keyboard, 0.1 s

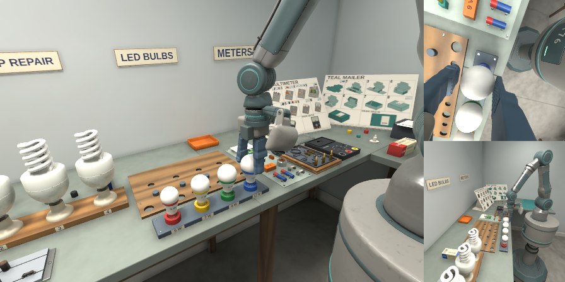R 115 297 517, 3 100 -4, 49 -5 -87, 65. Base. Camera 385, -2 37 93, 100 6 0

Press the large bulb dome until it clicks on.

> r3
